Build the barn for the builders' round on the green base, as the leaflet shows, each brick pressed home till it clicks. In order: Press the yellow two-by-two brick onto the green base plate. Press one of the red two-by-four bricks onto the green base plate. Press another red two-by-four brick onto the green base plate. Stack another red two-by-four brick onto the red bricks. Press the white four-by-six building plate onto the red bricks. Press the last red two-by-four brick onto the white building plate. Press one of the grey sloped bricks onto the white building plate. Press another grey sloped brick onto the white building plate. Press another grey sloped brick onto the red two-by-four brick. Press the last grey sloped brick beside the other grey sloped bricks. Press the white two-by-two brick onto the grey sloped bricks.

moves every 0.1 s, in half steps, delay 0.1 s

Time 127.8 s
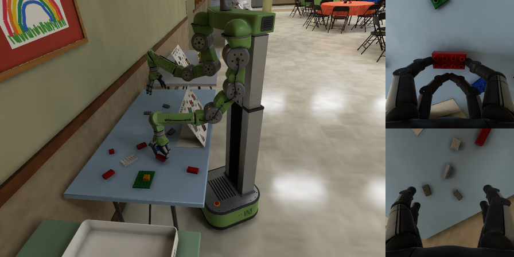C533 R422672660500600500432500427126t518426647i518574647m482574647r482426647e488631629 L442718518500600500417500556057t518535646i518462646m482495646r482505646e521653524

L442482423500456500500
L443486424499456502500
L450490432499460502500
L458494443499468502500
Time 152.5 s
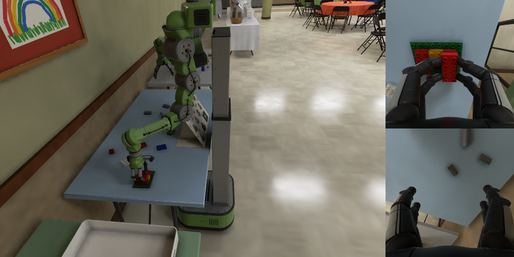C533 R433659703500600500405500468126t518426647i518574647m482574647r482426647e477618644 L420715471500600500489500401025t518520646i518479646m482479646r482520646e478647522

L501506498
L502508501
L502510501
L504510501
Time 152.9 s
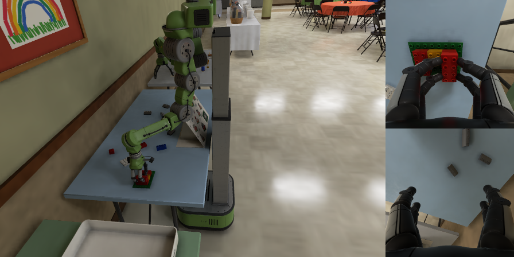C533 R433659703500600500405500468126t518426647i518574647m482574647r482426647e477618644 L420717471500600500489500401025t518520646i518479646m482479646r482520646e478647522

L504514501
L506518502
L507522503
L507528503503500500500
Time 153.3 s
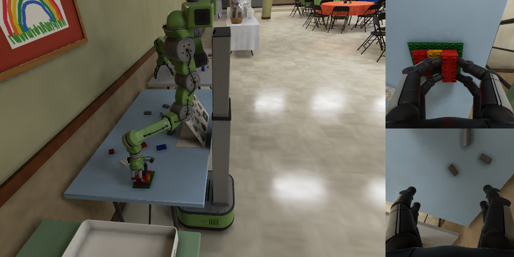C533 R433659704500600500405500468126t518426647i518574647m482574647r482426647e477618644 L420718471499600499489499401025t518520646i518479646m482479646r482520646e478647522

L507526503
hold
L506514502
L504504501
L504504501
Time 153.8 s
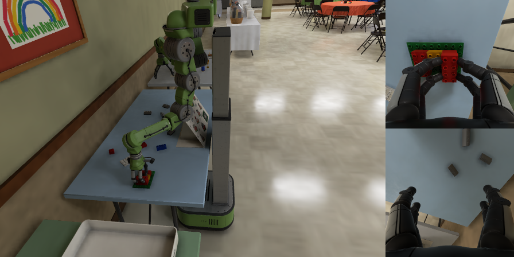C533 R433659704500600500405500468126t518426647i518574647m482574647r482426647e477618644 L420718471499600500489499401025t518520646i518479646m482479646r482520646e478647522

hold
L504504501
hold
Lt500482493i500526489m500526489r500474489
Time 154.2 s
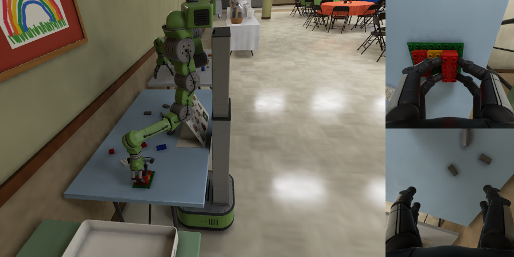C533 R433659703500600500405500468126t518426647i518574647m482574647r482426647e477618644 L420718471499600500489500401025t518520646i518479646m482479646r482520646e478647522

L503502500t500494498i500510497m500509497r500491497
L503500500t500501500i500500501m500499500r500501500
L504498501t500501500i500499500
L503494500t500501500i500499500m500499500r500501500
L503484500t500502500i500498500m500499500r500501500
L500474503t500506500i500495500m500495500r500506500
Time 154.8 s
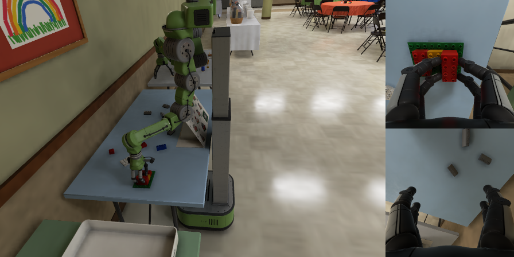C533 R433659703500600500405500468126t518426647i518574647m482574647r482426647e477618644 L420717471499600500489500401030t518522646i518476646m482477646r482523646e478647522

L496470517500504500500t500512500i500489500m500488500r500512500
L493472535500508500500m500490500
L486482563501510498500i500494500
L477492587500514500500
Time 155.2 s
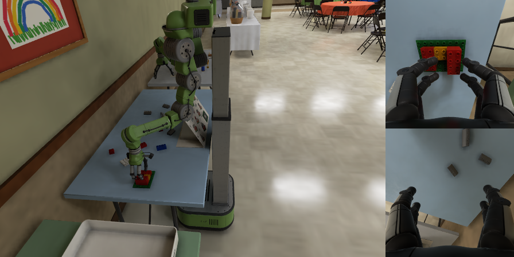C533 R433659703500600500405500468126t518426647i518574647m482574647r482426647e477618644 L419712475499600500486500401049t518533646i518467647m482468646r482532646e480647523

L472500603500520500500
L471504610502522501500
L471504613503524500500
L472504616503526500500
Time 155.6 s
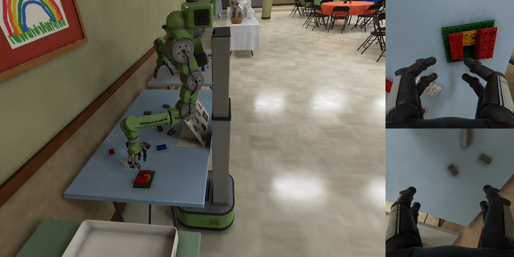C533 R433659703500600500405500468126t518426647i518574647m482574647r482426647e477618644 L413711497500600499473499404053t518535646i518466646m482466646r482535646e484647526

L470506614503528502500
L473506614503530502500
L480504615503530500500
L489504617503530500500
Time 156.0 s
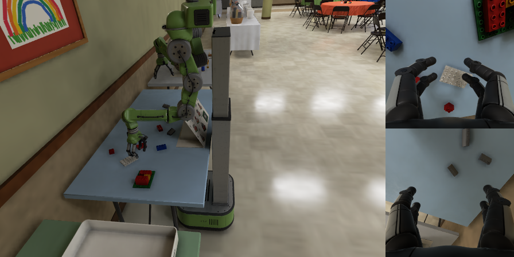C533 R433659703500600500405500468126t518426647i518574647m482574647r482426647e477618644 L406712522500600499453499412053t518535646i518466646m482466646r482535646e483647525

L502506617504530501500
L512506617504530501500
L523504616503530500500
L531504615503530500500
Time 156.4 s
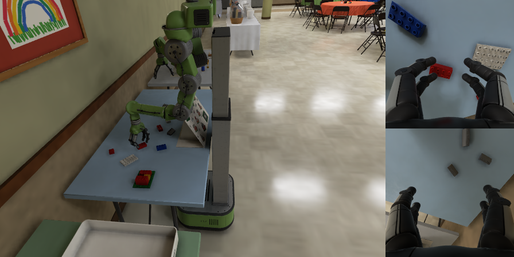C533 R433659703500600500405500468126t518426647i518574647m482574647r482426647e477618644 L406713548500600499435499424053t518535646i518466646m482466646r482535646e480647526

L538506612503528500500
L542504611503528500500
L545504610503528500500
L542504608503526500500
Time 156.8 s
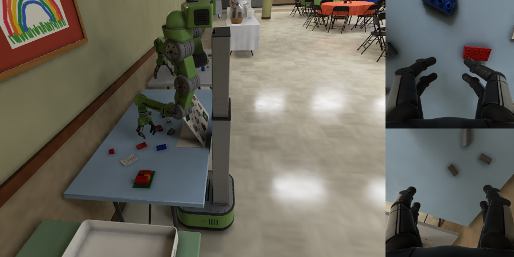C533 R433659703500600500405500468126t518426647i518574647m482574647r482426647e477618644 L413714573500600499420499441053t518535646i518466646m482466646r482535646e476647529

L540504601503522500500
L538504594503518500500
L533506580504514498500
L527508565504512498500
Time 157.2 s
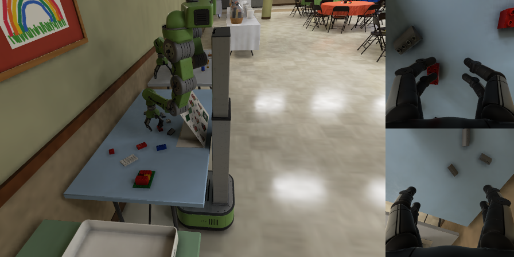C533 R433659703500600500405500468126t518426647i518574647m482574647r482426647e477618644 L422715596499600499411499455053t518535646i518466646m482466646r482535646e472646537

L519510546501508498500
L513512528500506500500
L507508513
hold
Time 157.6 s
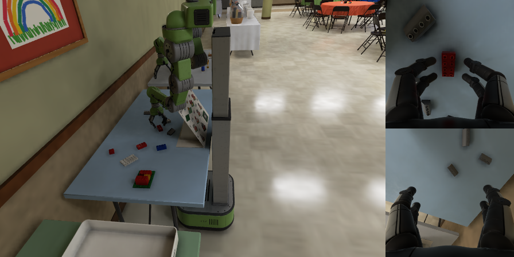C533 R433659703500600500405500468126t518426647i518574647m482574647r482426647e477618644 L426718607500600499408500461053t518535646i518466646m482466646r482535646e469645544

L501498498503500500500
hold
hold
L501500498
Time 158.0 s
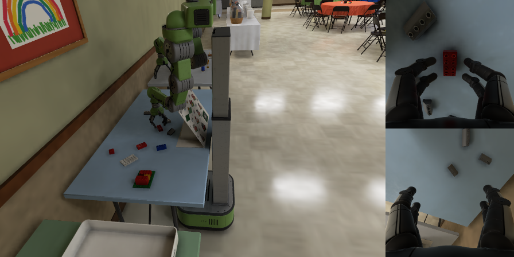C533 R433659703500600500405500468126t518426647i518574647m482574647r482426647e478618644 L427718608500600500408500462053t518535646i518466646m482466646r482535646e469645544

hold
L501506498t500496500i500505500m500504500r500495500
L500516500
L500524500t500496500i500505500m500505500
L501524498t500496500i500505500m500504500r500495500
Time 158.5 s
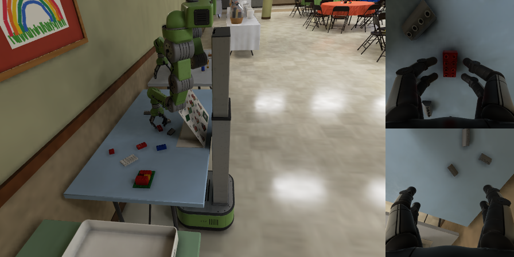C533 R433659703500600500405500468126t518426647i518574647m482574647r482426647e477618644 L427720608500600500408500462047t518532646i518469647m482468646r482532646e469645544

L502518497t500496500i500505500m500504500
Lt500496500i500505500m500504500r500495500
Lt500496500i500505500m500504500r500496500
Lt500496500i500505500m500504500r500496500
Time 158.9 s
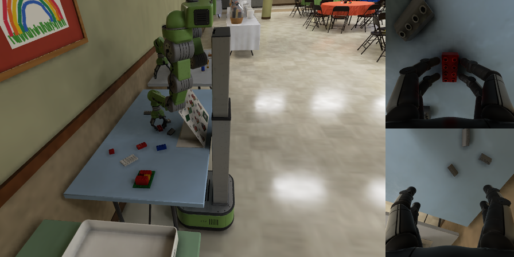C533 R433659703500600500405500468126t518426647i518574647m482574647r482426647e477618644 L427724608500600500408500462037t518527646i518474647m482473646r482527646e468645545

Lt500496500i500505500m500504500r500496500
Lt500496500i500505500m500504500r500496500
Lt500501500i500500499m500504500r500496500
Lt500499500i500502499m500501500r500499500
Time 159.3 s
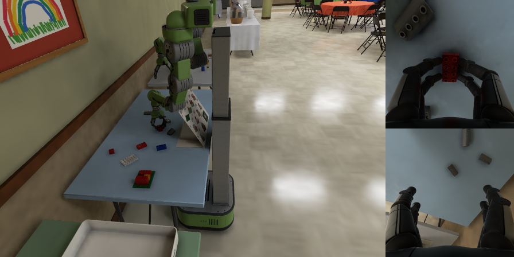C533 R433659703500600500405500468126t518426647i518574647m482574647r482426647e477618644 L427724608500600500408500462029t518523647i518478647m482477646r482523647e469645545

Lt500490497i500516495m500513496r500486496
Lt500480493i500528488m500526489r500473488
Lt500475489i500536482m500534483r500465482
hold
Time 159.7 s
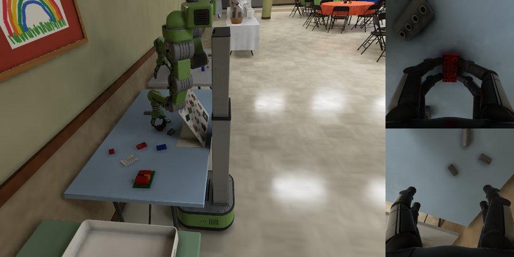C533 R433659703500600500405500468126t518426647i518574647m482574647r482426647e477618644 L427724608500600500408500462026t518522646i518480646m482479646r482521646e469645545

Lr500467484
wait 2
L499480492500498500500
L494462482500496500500
L484456459500490500500
